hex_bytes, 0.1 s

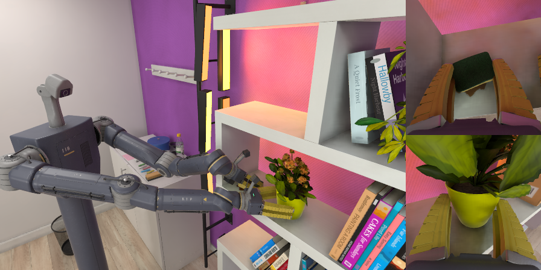R 288 575 747, 99 11 7, 7 8 -99, 88. L 190 596 919, 64 65 41, 53 0 -85, 78. Camera 625, -1 37 93, 100 3 0

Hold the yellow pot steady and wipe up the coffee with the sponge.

8008008008008008003F581B7D582C8008008004EE
